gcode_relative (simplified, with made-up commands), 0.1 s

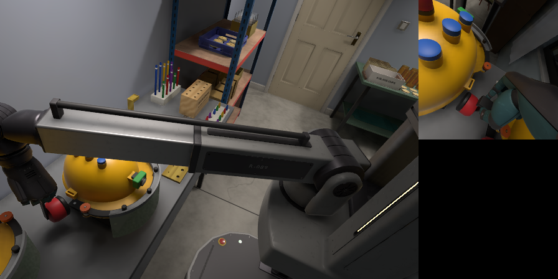R 697 326 197, 30 -5 -95, -93 20 -31, 2, tips 15 31 121, 16 64 122, 7 33 70, -8 29 66, -17 30 59. Base. Camera 244 534 782, 18 -74 -65, -91 -38 18

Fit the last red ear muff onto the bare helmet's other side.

G91 G1 X-9.3 Y0.2 Z1.4 A-0.3 B0.0 C3.1 S0.0
